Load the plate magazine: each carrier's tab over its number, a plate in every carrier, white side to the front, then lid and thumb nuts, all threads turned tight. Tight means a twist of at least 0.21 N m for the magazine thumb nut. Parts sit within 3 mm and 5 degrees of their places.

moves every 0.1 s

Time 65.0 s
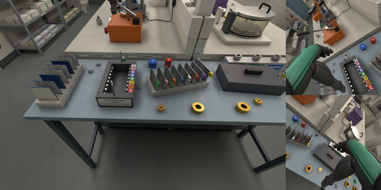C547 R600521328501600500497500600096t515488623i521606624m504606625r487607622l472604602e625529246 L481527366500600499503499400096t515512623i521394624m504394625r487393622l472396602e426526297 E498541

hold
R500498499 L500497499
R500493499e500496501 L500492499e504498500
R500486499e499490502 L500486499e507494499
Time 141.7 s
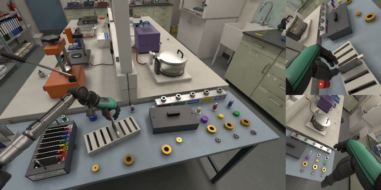C541 R599525340501600501497500600096t515488623i521606624m504606625r487607622l472604602e621538262 L462633359500600500413499451008t514465624i524441625m507441625r490460566l479461560e408583273 E498541

L500513500501501500500
L500516499
L500514499
L500509499
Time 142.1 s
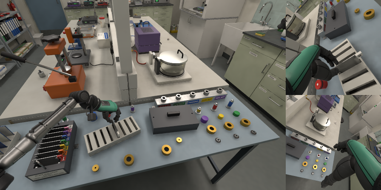C541 R599525340501600501497500600096t515488623i521606624m504606625r487607622l472604602e621538262 L462638359500600500412500452008t514465624i524441625m507441625r490460566l479461560e409584272 E498541

hold
hold
hold
Lt501495500i500505500m500504500
hold
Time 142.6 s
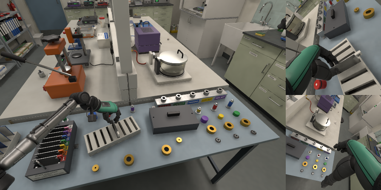C541 R599525340501600501497499600096t515488623i521606624m504606625r487607622l472604602e621538262 L462639359500600500412500452004t515462624i524443626m507443625r490460566l479461560e409585272 E498541

Li500506500m500504500
Lt500496500i500505500m500505500
L500493500t500501500i500501499
L500481500t500495498i499503498m500501499
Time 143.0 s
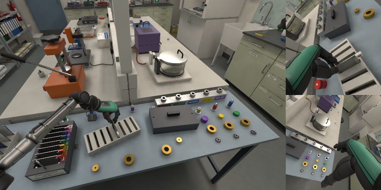C541 R599525340501600501497500600096t515488623i521606624m504606625r487607622l472604602e621538262 L462637359500600500412500452000t515462625i524447626m507447626r490460566l479461560e409584272 E498541

L500467500t501487495i498506497m499503497r500500498l500499498
L500456500t502479492i498509497m499506496r500500497l501500497
L500446500499499499500t502479492i498510497m499508496l501499497
L500437500499496499500t503481492i498510496r500500497l501499497
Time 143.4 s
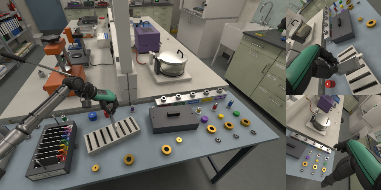C541 R599525340501600500497500600096t515488623i521606624m504606625r487607622l472604602e621538262 L462618359500600500413500451000t515459624i524447626m506446625r491460563l479461557e406580274 E498541

L489444498500489500500r500500497
L468462495500481499500l500500498
L448481493500475498500r500500497l500500498
L437493493501472498500
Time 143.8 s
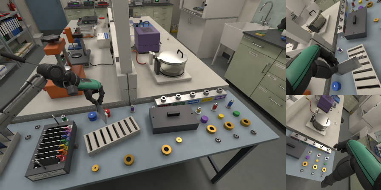C541 R599525340501600500497500600096t515488623i521606624m504606625r487607622l472604602e620538262 L447604357501600501431502428000t515459624i524448625m506446625r491460560l479460554e396576269 E498541

L433499493501471498500r500499497l500499498
L433500493501471498500
L433500493501471498500
L434499493501471499500r499499499l500499499
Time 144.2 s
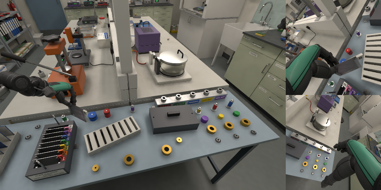C541 R599525340501600501497500600096t515488623i521606624m504606625r487607622l472604602e621538262 L418604355504600504467505406000t515459624i524448625m506446625r491459557l479459552e384572253 E498541

L434499494500471499500
L433499494500471498500
L438504494501472498500i497510496r500499499l500500499
L448512494501476499500
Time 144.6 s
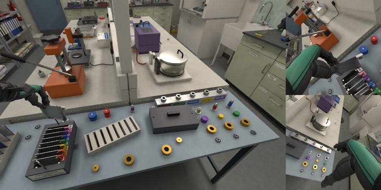C541 R599525340501600501497499600096t515488623i521606624m504606625r487607622l472604602e621538262 L392605353504600506508506400000t515459624i524448626m506446625r490458556l478458551e378566243 E498541

L465524496500482500500
L483536499500490500500
L496540500500495500500
L501537501500497501500
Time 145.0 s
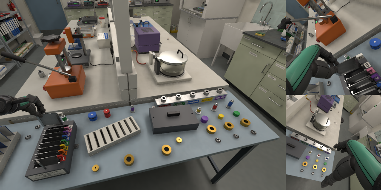C541 R599525340501600501497500600096t515488623i521606624m504606625r487607622l472604602e621538262 L385619352504600507522506403000t515459624i524447626m506446625r490458556l478458551e379570240 E498541

L501526500
L501512500
hold
L500499500
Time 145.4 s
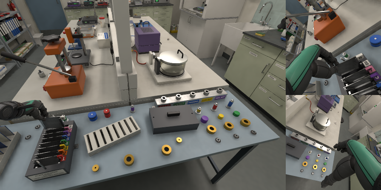C541 R599525340501600501497499600096t515488623i521606624m504606625r487607622l472604602e621538262 L385624352503600507523506403000t515459624i524447626m506446625r490458556l478458551e381573240 E498541

hold
L500501499501499498500
L500504499502496496500
L501507499502496495500
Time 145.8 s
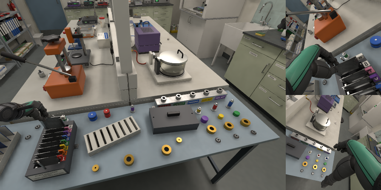C541 R599525340501600501497500600096t515488623i521606624m504606625r487607622l472604602e621538262 L385625352506599509526507404000t515459624i524447626m506446625r490458556l478458551e381573240 E498541

L501510500502497496500
L501514500
L500517500
L500519500
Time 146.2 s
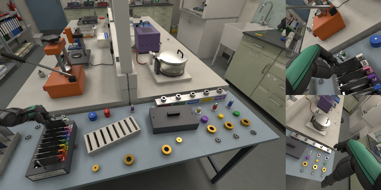C541 R599525340501600501497499600096t515488623i521606624m504606625r487607622l472604602e621538262 L385632352509599510528507404000t515459624i524448626m506446625r490458556l478458551e383576239 E498541

L500521500
L500519500
L500514500
L500508500
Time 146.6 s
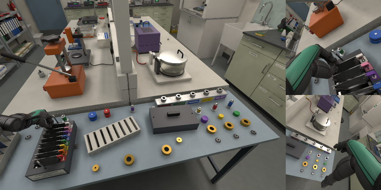C541 R599525340501600501497500600096t515488623i521606624m504606625r487607622l472604602e621538262 L385639352508599510528507404000t515459624i524448626m506446625r490458556l478458551e386579240 E498541

hold
hold
hold
R501515496 Lt501491497i499505498m500504498
